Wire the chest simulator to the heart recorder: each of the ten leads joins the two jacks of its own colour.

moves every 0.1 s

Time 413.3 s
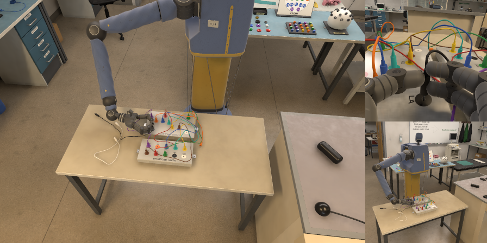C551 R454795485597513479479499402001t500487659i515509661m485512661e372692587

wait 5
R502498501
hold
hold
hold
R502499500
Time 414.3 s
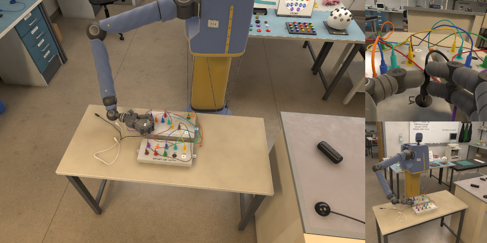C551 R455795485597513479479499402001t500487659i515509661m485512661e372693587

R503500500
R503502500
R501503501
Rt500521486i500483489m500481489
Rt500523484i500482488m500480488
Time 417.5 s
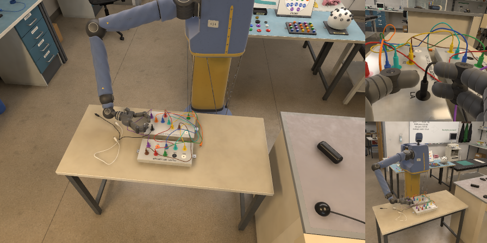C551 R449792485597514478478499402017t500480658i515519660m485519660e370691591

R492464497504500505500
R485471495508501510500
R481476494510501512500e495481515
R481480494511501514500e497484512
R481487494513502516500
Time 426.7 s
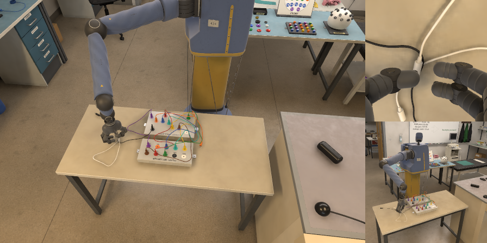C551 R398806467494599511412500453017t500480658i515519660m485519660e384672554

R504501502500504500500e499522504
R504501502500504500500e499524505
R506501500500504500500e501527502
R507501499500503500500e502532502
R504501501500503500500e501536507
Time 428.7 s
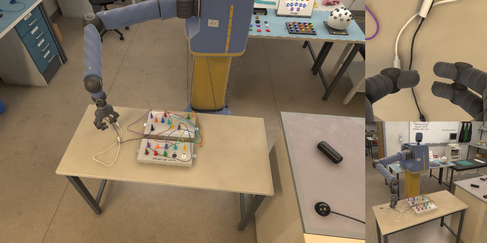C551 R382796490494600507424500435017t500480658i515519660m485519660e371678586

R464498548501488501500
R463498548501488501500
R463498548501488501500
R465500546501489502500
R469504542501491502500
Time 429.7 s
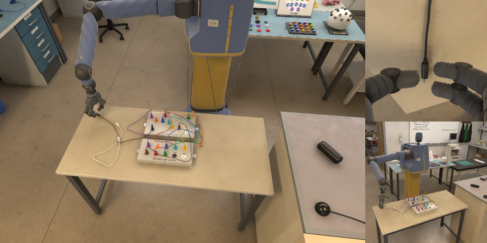C551 R357804521490599507444500417017t500480658i515519660m485519660e365675615

hold
hold
hold
R502499500
hold
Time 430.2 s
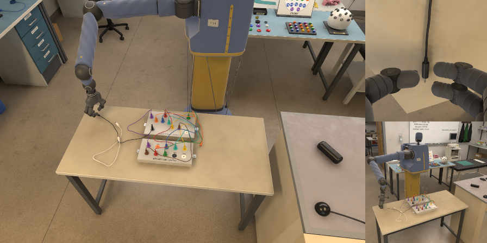C551 R357804521490599507444500417017t500480658i515519660m485519660e365675615

hold
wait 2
R501498503 B502500500
R501498505 B504500500
R501498507 B506500500
R502498509 B508500500
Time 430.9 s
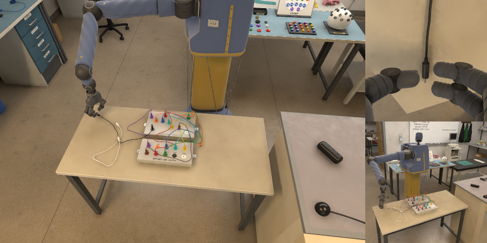C551 R357803521490599507444500417017t500480658i515519660m485519660e364674615

R502498511 B510500500
R501498513 B511500500
R500498515 B513500500
R501498516 B514500500
R501499516 B515500500
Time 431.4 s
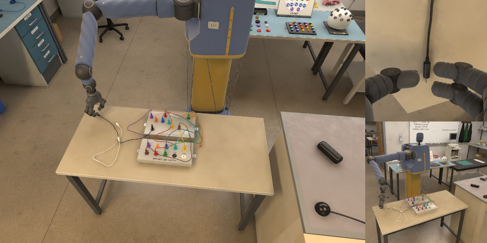C551 R357803522490599507444500417017t500480658i515519660m485519660e364673615

R501498517 B516500500
R501498517 B517500500
R501498517 B517500501
R501498518e500500513 B516500501
R502498517e501500512 B515500500
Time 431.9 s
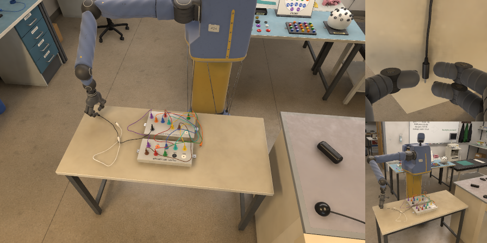C551 R357804521490599507445500417017t500480658i515519660m485519660e364671614

R501498517e501499511 B515500500
R501498515 B514500500
R502499513 B512500500
R501499511 B510500500
R501498510 B509500500
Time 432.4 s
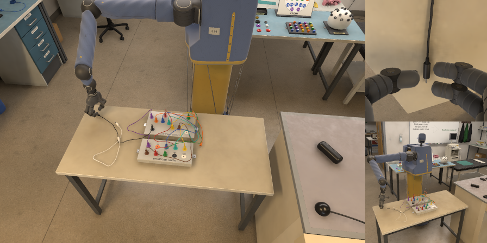C551 R357804522490599507444500417017t500480658i515519660m485519660e364670613

R501498508e500500503 B507500500
R501498505 B505500500
R501498503
hold
hold
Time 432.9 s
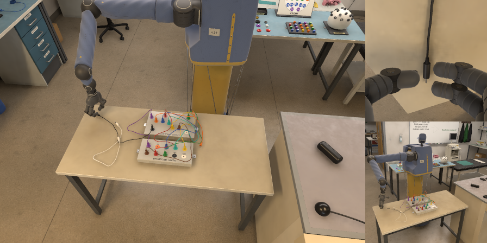C551 R357804522490599507444500417017t500480658i515519660m485519660e364669613

hold
hold
R500508500500499500500
R499518500500498500500
R500520500500498500500
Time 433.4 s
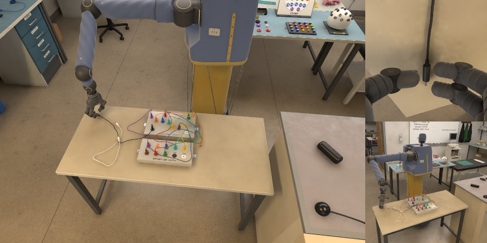C551 R357807522490599507446500416017t500480658i515519660m485519660e364670611

R501515500
R501510501
R501506501
R501502501
hold
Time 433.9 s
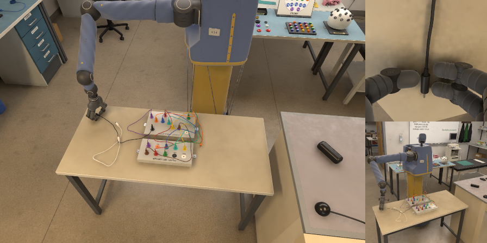C551 R357813522490599507446500416016t500480658i515518659m485519660e364671608

hold
Rt500505500i500496501m500495500
R500499501
Ri500496501m500495500
Rt500503500i500496501m500495500
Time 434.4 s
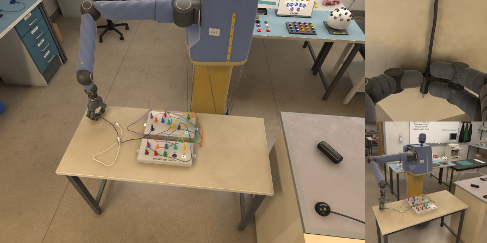C551 R356813521490599506446500416008t500484658i515514659m485514660e364671609

Rt500500501i500496501m500498500
Rt500498500i500496501m500500499
R501498502t500503498i500498499m500496498
R501495502
R501490501
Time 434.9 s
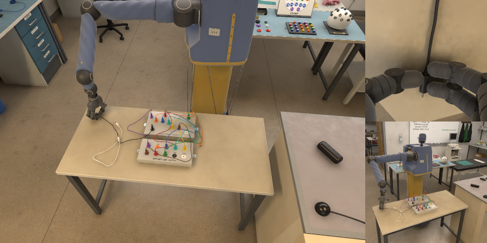C551 R356812522490599507446500416004t500485658i515511659m485512660e364671609

R501485500
R501480501t500504498i500499499m500496498
R501477501i500498499
R501484500t500505498m500495498
R502493501
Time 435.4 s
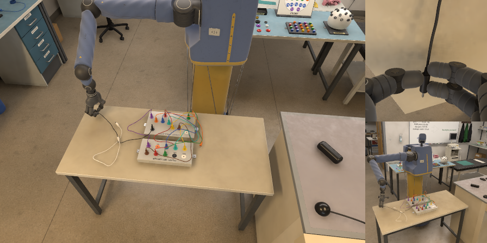C551 R356804522490599506446500416004t500485658i515511659m485512660e364669613

R501498501t500506497i500497499m500494498
hold
Rt500507496i500495498m500492496
hold
R502489501498500499500
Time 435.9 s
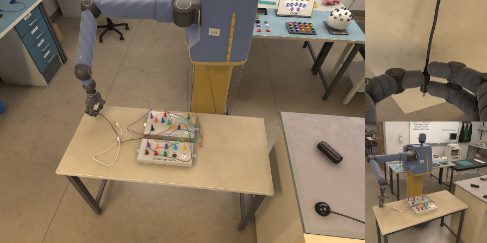C551 R356804522490599506446500416004t500485659i515510660m485512661e364669612

R503473500496500496500t500509495i500494497m500491495
R510458495493500493500e503496526
R523451487492500491500e503498525
R535451478491497488500t500510494i500493496m500490494e503500515
R542457473492493484500e501501504
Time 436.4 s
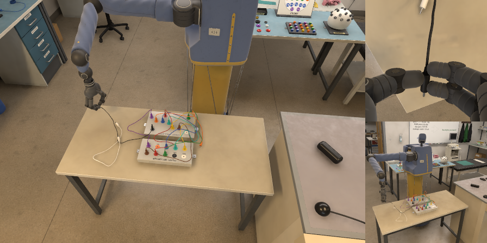C551 R365784516503600495447497415004t500485659i515510660m485512661e366667624

R547466469493489480500e499503492
R550474466494486478500t500511494i500492496m500489494e497505480
R553485464494483477500
R555493463493482477500t500512493i500492495m500488493
R557498462493482478500
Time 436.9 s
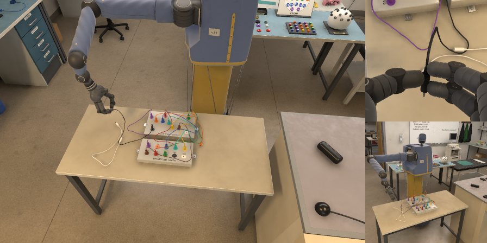C551 R395773497545589490474502403003t500486659i515510660m485512661e364669614

R557500463493482479500t500513492i500491495m500487493
R557501463494482481500
R558501462495483482500t500514491i500490494m500486492
R558501462496484484500
R558501462497484485500e510513432
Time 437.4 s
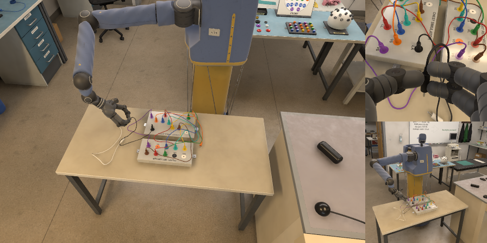C551 R422773479570572500502498400003t500486659i515510660m485512661e365675586

R558500463498485486500t500515490i500489493m500485491
R558499462499486487500
R558501464500487488500
R558500463501488488500t500516489i500488492m500484490
R557499463502489489500e533514424
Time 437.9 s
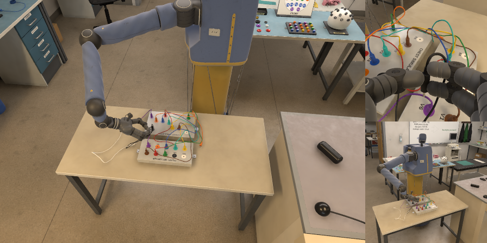C551 R456774457583551522529494404003t500486659i515510660m485512661e375683548

R558499463503490489500e539508424
R558500464503491489500t500518488i500486492m500483490e544505428
R558502465503493488500e546509432
R553510467503495490500t500519487i500485491m500482489
R544525473504497494500
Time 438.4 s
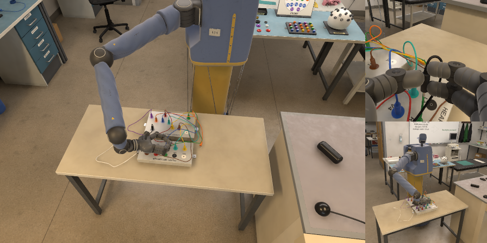C551 R482775440587534536540493409003t500486659i515510660m485512661e397688512

R531535483503499497500t500520486m500481489
R515537493
R503528501t500521485i500484489m500480488
R500512502
hold
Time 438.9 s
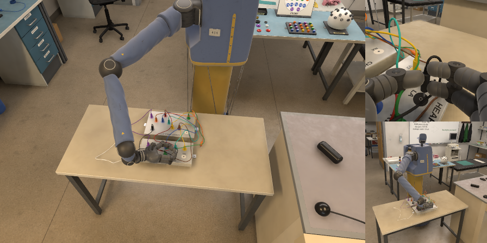C551 R490790435587530538541495409003t500486659i515510660m485512661e409697502

Rt500522484i500482489m500479487
R502499502
Rt500523483i500482488
Rt500524483i500481488m500478486
hold
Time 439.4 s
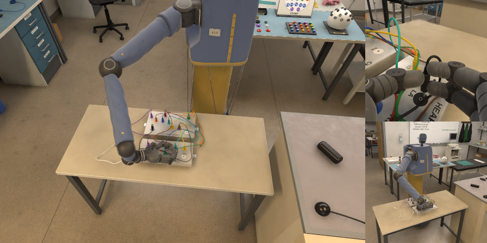C551 R490790435587531538541494409003t500486659i515510661m485512661e409697502

R502502502501500500500
R503507503504501501500t500525481i500480486m500476485
R504509504504501501500
R504507503
R503503502
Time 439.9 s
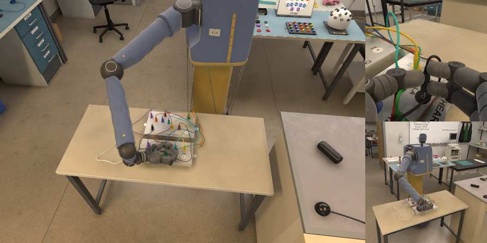C551 R491794436588530538540499408003t500486660i515510661m485512662e410699501

hold
R502499502
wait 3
R503499503
R503500503
R503501503
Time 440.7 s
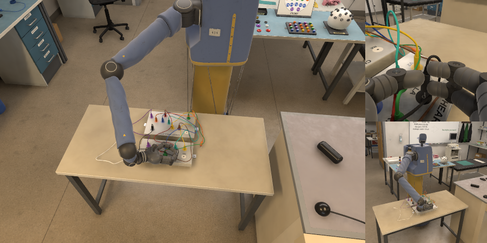C551 R491795437587530538540499408003t500486660i515510661m485512662e410700501

R503502502
R503503502
R502503501
hold
R502501502
R502500502
hold
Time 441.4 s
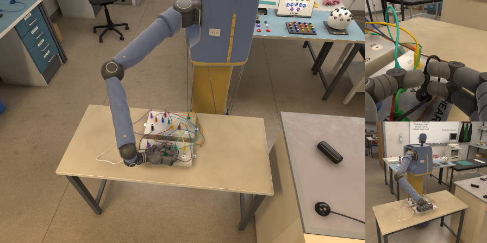C551 R491796437587531538540499408003t500486660i515510661m485512662e411701501

hold
R499500500500500500500
R496500499499500501500
R494501498499500502500
R494502498499500502500
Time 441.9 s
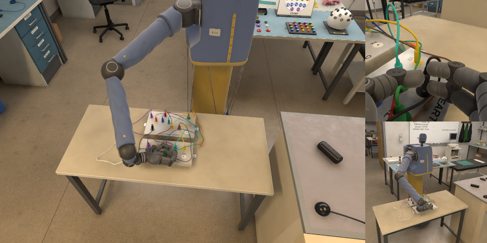C551 R490797436586533538540500408002t500486660i515510661m485512663e411700500

R496503499
R498504501
R500506501
R500506501
hold
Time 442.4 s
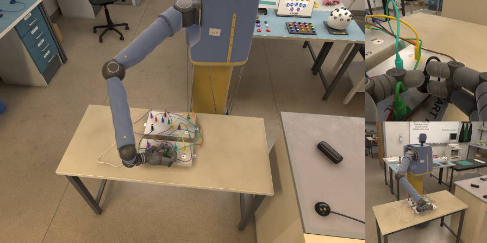C551 R489798435586534538541500409002t500486660i515509660m485512663e413699499

R500505501
hold
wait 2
R500501501
R501498501
hold
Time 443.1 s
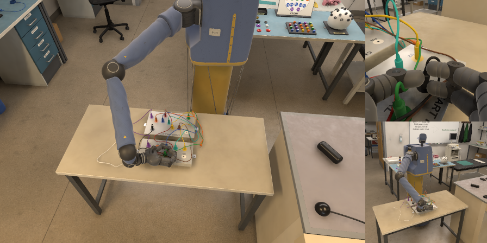C551 R489798435586534538541500409002t500486660i515509661m485512663e412699499

hold
Ri500480487
Rt500519486i500487491m500483488
Rt500505495i500499496m500496494
Rt500495499i500508499m500506497
Rt500493500i500510500m500507498
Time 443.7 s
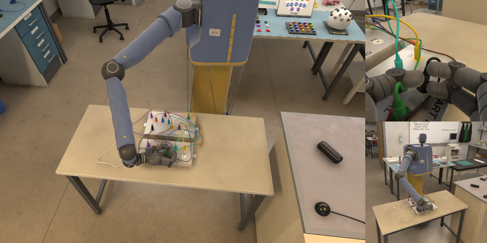C551 R489798435586534538541500409003t500485659i515511659m485511659e412699500

Rt500493500m500509501
Rt500495500
Rt500497499m500503500
Rm500502500
Ri500502501
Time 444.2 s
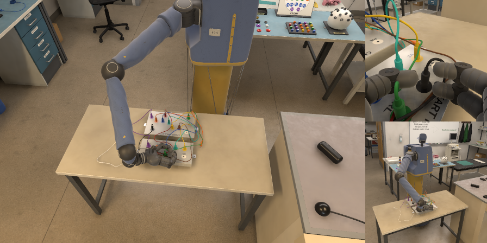C551 R489798435586534538540499409018t500478658i515518660m485520660e412699500

R502498501
R505497503t500500501i500503501
R507496504501501500500t500501501m500500501
R505497504
Rt500502500
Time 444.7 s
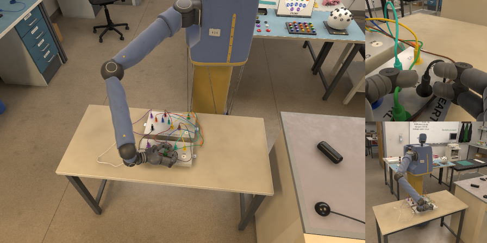C551 R490797436586534538540500408019t500478659i515519660m485520660e410700501

hold
Rm500499500
hold
Rt500505500i500496501m500495500
Ri500496500m500495500
Ri500495500m500495500
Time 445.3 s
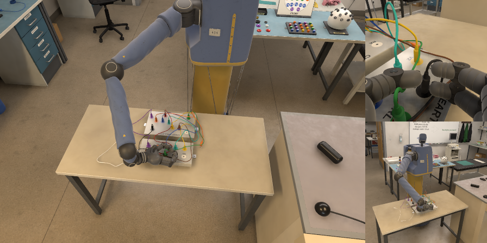C551 R490797436586533538540500408009t500484659i515515660m485515660e411700501

Rt500503500i500495500m500495500
Rt500499500i500495500m500495500
Ri500495500m500495500
Ri500495500m500500499
Ri500495500
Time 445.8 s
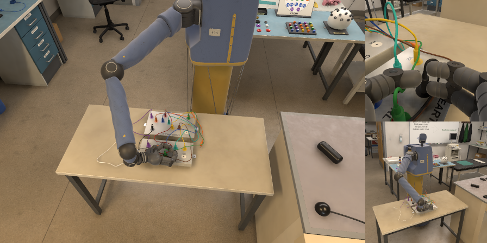C551 R490797436586533538540500408005t500483659i515509660m485512660e411700501

Ri500495500m500501499
Ri500495500
Rt500504498i500498498m500497499
Rt500505498i500498498
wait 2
Rt500504498i500497498m500496499
R501501501t500505498i500496498
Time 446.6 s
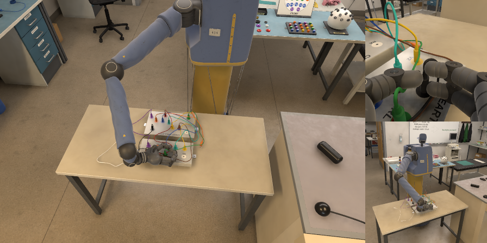C551 R490797436586533538540500408003t500484658i515507660m485512660e411700501

R500503501m500496498
R500504501t500506497i500495497m500495497
R501505502
R501507502t500507497
R501508502m500494497
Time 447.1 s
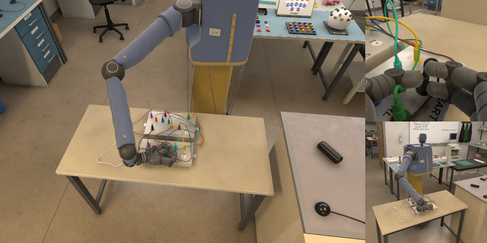C551 R490798436586534538540500408003t500484658i515507660m485512660e412700500

Ri500494497
Rt500506498i500495498m500495498
Rt500507497i500494498
hold
R502504503m500495497
R502501502t500504497i500499498m500499498
R501498501t500499499i500507500m500505499
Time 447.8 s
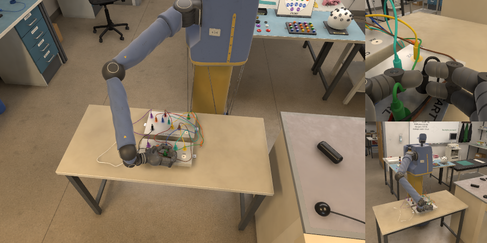C551 R490798435586534538540501408003t500484659i515508660m485511660e412700500

Rt500496500i500511500m500508500
Ri500510501m500509501
Rt500496500m500507501
R501498502m500506501
R498496500i500503500m500504501
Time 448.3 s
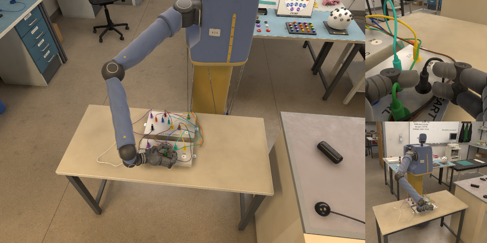C551 R490798435586534538540500408016t500480658i515517660m485519659e412700500

R495493499
R493487498m500501501
R492479498t500500501i500502501m500500501
R496466499i500500501m500498500
R502455502496498499500t500501500
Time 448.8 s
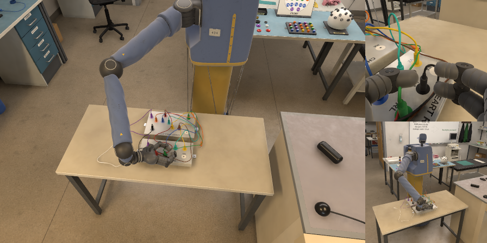C551 R486790434587533537539500408020t500478659i515520660m485521661e409695501

R509452508485494497500i500499500m500497499e478475516
R515457512473490494500e474475522
R516470513465486492500t500501500m500499500e479478517
R516482511460483492500
R515491510459481492500
